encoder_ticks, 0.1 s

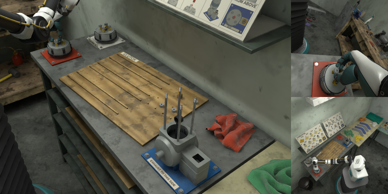R joints 44 17 61 51 -107 -86, 539 -274 105, 0 0 -100, 2 100 0, 19, tips 15 29 125, 24 64 125, 6 64 125, -10 40 66, -22 39 59. Torso joints 449. Base. Camera -788 -652 759, 79 -4 -61, -5 -100 0
2547,2238,2747,2627,830,1069,19,15,29,125,24,64,125,6,64,125,-10,40,66,-22,39,59,449,0,0,2048

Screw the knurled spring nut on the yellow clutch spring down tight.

2604,2218,2639,2585,791,928,19,15,30,124,24,63,125,6,63,125,-10,40,65,-21,39,59,449,0,0,2048
